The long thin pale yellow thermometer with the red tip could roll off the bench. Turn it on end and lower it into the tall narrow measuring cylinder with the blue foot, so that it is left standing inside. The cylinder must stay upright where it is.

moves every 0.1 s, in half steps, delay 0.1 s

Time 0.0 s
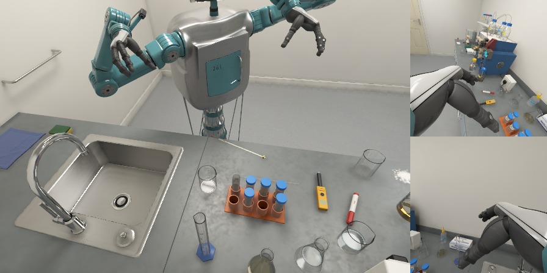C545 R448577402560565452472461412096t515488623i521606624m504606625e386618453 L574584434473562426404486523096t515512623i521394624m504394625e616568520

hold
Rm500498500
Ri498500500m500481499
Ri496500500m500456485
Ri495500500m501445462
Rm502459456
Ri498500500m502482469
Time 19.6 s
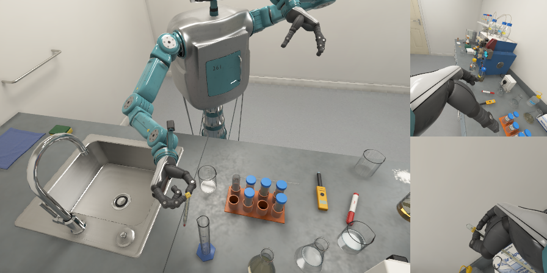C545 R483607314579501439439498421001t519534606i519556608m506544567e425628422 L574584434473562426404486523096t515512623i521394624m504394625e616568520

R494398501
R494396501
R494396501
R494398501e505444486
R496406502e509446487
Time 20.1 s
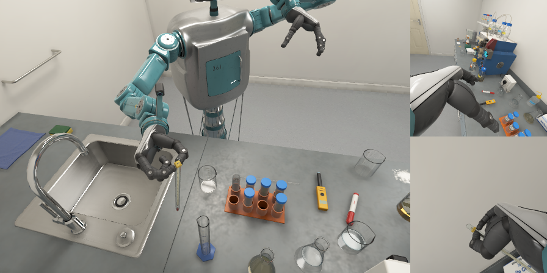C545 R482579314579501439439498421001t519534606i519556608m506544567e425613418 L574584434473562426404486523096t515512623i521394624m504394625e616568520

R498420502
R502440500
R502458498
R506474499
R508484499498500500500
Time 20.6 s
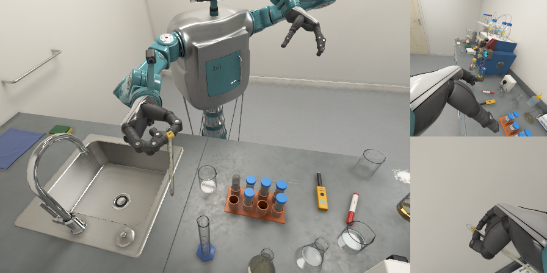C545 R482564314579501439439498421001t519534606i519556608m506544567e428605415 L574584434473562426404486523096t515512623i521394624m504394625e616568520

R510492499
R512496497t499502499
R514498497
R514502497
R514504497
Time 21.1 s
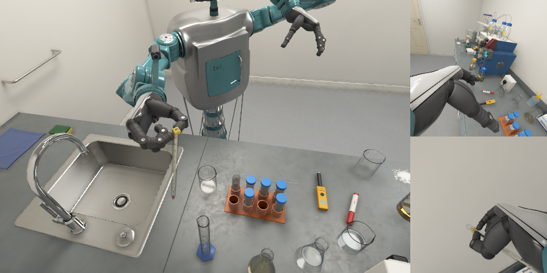C545 R485563314579501439439498421001t518534606i519556608m506544567e431605415 L574584434473562426404486523096t515512623i521394624m504394625e616568520

R514504497
R510504497
R508504497
hold
R504502500
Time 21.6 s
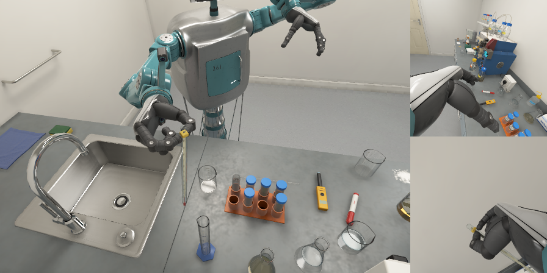C545 R488564313579501439439498421001t518534606i519556608m506544567e434605414 L574584434473562426404486523096t515512623i521394624m504394625e616568520

hold
hold
hold
hold
hold
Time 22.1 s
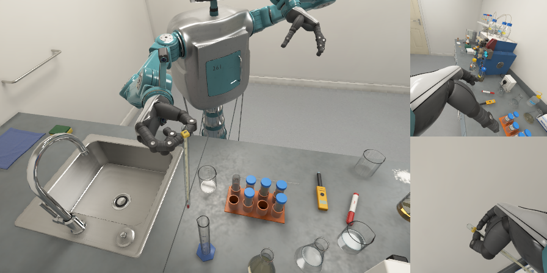C545 R488564313579500439439498421001t518534606i519556608m506544567e434605414 L574584434473562426404486523096t515512623i521394624m504394625e616568520

hold
hold
hold
hold
R502500498
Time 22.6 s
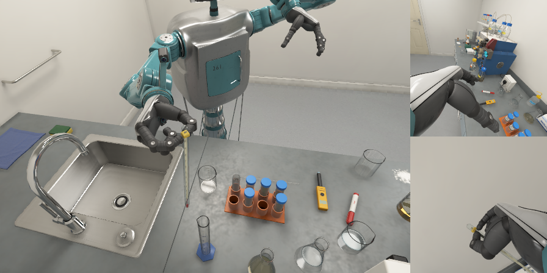C545 R488564313579501439439498421001t518534606i519556608m506544567e434605414 L574584434473562426404486523096t515512623i521394624m504394625e616568520

R502500496
R505500494498500498500
R507500493498500496500
R509502489499500494500
R509502487499500494500
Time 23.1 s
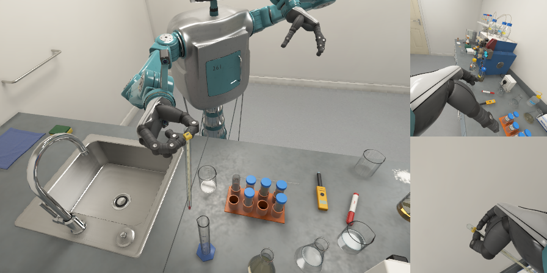C545 R490564311579498439439498421001t518534606i519556608m506544567e436605413 L574584434473562426404486523096t515512623i521394624m504394625e616568520

R509504487497500494500
R509504489497500494500
R509506491498500496500
R505506492498502496500
R502504496
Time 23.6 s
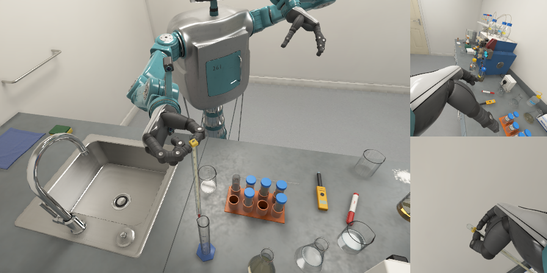C545 R492565308579493439439500421001t518534606i519556608m506544567e440606413 L574584434473562426404486523096t515512623i521394624m504394625e616568520

R502504498
hold
hold
hold
R504500498
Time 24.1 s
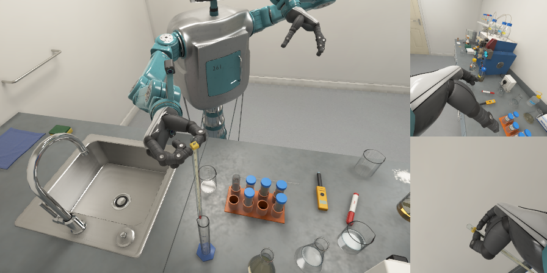C545 R492566308579492439439500421001t518534606i519556608m506544567e441607413 L574584434473562426404486523096t515512623i521394624m504394625e616568520

R506500499
R508504499
R506506499
R502512500
R500514500
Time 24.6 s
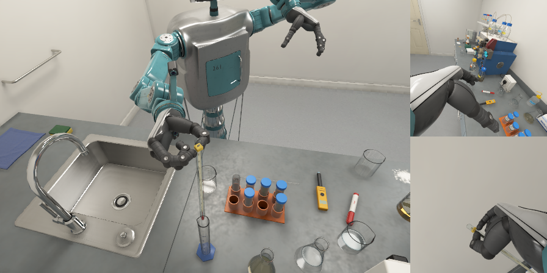C545 R494567308579492439439500421001t518534606i519556608m506544567e442607413 L574584434473562426404486523096t515512623i521394624m504394625e616568520

R498520500
R500524502e488510503
R500528502
R498530500
R500530500
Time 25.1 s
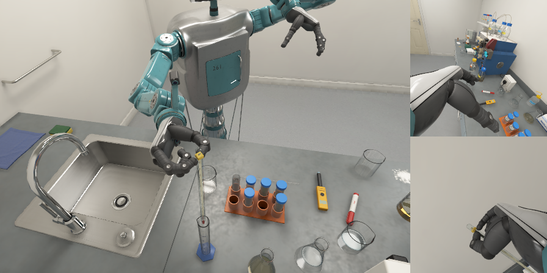C545 R493574308579492439439500421001t518534606i519556608m506544567e440611413 L574584434473562426404486523096t515512623i521394624m504394625e616568520

R500526502
R500514502
hold
R500500500
hold
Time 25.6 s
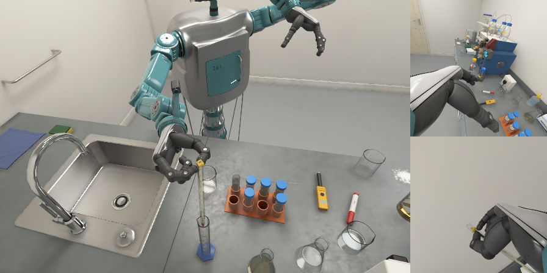C545 R493578308579492439439500421001t518534606i519556608m506544567e439613414 L574584434473562426404486523096t515512623i521394624m504394625e616568520

R500502500
R498514500
R498528502
R496546502498500498500
R496560504
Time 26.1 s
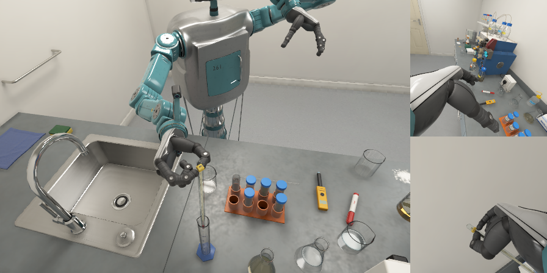C545 R493583308579491439439500421001t518534606i519556608m506544567e438617415 L574584434473562426404486523096t515512623i521394624m504394625e616568520

R496578504
R493588505500498498500
R493592505498498498500e496556522
R493592505498500498500e504556522
R493594505e512558525
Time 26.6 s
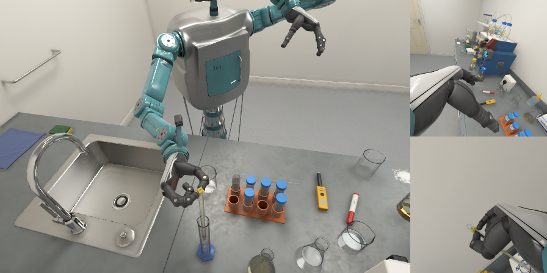C545 R491606310579490440439500421001t518534606i519556608m506544567e437632420 L574584434473562426404486523096t515512623i521394624m504394625e616568520

R493592505498500498500e520558526
R494580503
R494566503
R496546504500502498500
R498532502
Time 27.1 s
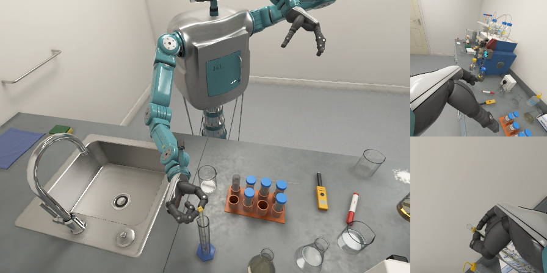C545 R489626311579488439439500421001t518534606i519556608m506544567e443644426 L574584434473562426404486523096t515512623i521394624m504394625e616568520

R500520500
R500512500
R500506500
hold
hold
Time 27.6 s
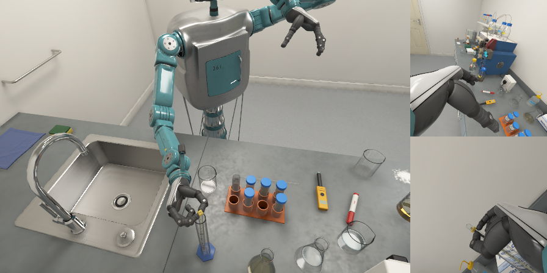C545 R489629311578488439439500421001t518534606i519556608m506544567e445646427 L574584434473562426404486523096t515512623i521394624m504394625e616568520

hold
Rt500501500i500499500
Rt500499500i500501500
hold
Rt500498500i500502500
Rt500497500i500503500
Rt500497500i499503500
Rt500495501i499507500m500499503
Rt500498500m500499505
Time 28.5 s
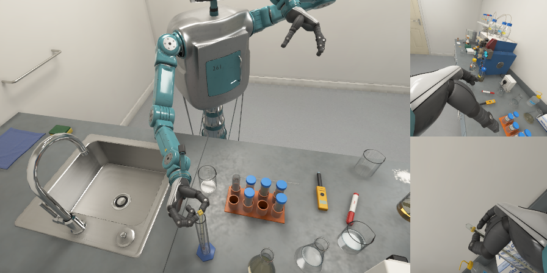C545 R489629311578488439439500421007t518530606i518560608m506544568e445646427 L574584434473562426404486523096t515512623i521394624m504394625e616568520

hold
Rm500500503
R496498502t499497500i499504500m500500502
R489496507
R481494514t499495501i499505500m500500501
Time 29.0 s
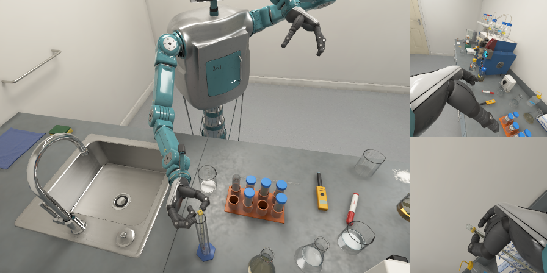C545 R488628312578488439439500421013t517527606i517567608m506543573e443646427 L574584434473562426404486523096t515512623i521394624m504394625e616568520

R470490523t500495500i500504500
R459484530t500496500i500504500
R450480538t499495500i499505500
R446480541t499496500
R448480540t499495500i499505499
